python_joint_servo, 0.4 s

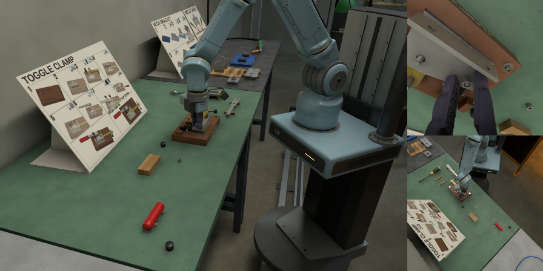R joints -3 33 -15 119 6 37 -46, 487 -64 903, -3 1 -100, -24 97 2, 18. Torso joints 523. Base. Camera 823 767 1363, -34 -80 -49, -92 39 1
arm.servo_j([-0.046, 0.567, -0.253, 2.079, 0.102, 0.643, -0.809])
arm.gripper.move(0.018)
torso.move(0.523)
base.move(0.000, 0.000, 0.000)

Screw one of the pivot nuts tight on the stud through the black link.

arm.servo_j([0.166, 0.545, -0.002, 2.097, -0.137, 0.610, -1.499])
base.move(0.000, 0.000, -0.001)
